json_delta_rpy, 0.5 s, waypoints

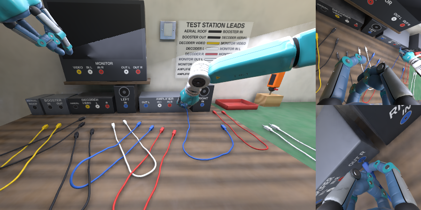R 672 -136 870, 65 1 -76, -76 -3 -65, 0, tips 0 16 98, 10 0 122, 0 -15 74, -10 0 120. L 471 245 1099, 62 -22 -75, 70 -26 66, 0, tips 0 -16 98, 15 0 123, 0 16 73, -15 0 123. Base. Head 0 20. Camera 169 0 1059, 94 0 -34, 0 -100 0

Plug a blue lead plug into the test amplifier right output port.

{"right": {"position": {"x": 6.4, "y": -0.3, "z": 0.4}, "rotation": {"roll": 0.0, "pitch": -0.2, "yaw": 0.0}, "thumb": {"thumb_x": 0.0, "thumb_y": 7.7, "thumb_z": -12.6}, "index": {"index_x": -17.6, "index_y": 0.0, "index_z": -10.5}, "middle": {"middle_x": 0.0, "middle_y": -1.9, "middle_z": 5.7}, "ring": {"ring_x": 16.3, "ring_y": 0.0, "ring_z": -9.8}}, "left": {"position": {"x": 0.8, "y": 0.0, "z": -0.4}, "rotation": {"roll": 0.0, "pitch": 0.1, "yaw": 0.0}, "thumb": {"thumb_x": 0.0, "thumb_y": -7.4, "thumb_z": -12.8}, "index": {"index_x": 0.5, "index_y": 0.0, "index_z": -0.7}, "middle": {"middle_x": 0.0, "middle_y": 1.2, "middle_z": 6.0}, "ring": {"ring_x": -0.5, "ring_y": 0.0, "ring_z": -0.7}}, "base": {"forward": 0.1, "left": 0.0, "turn_left": 0.0}}
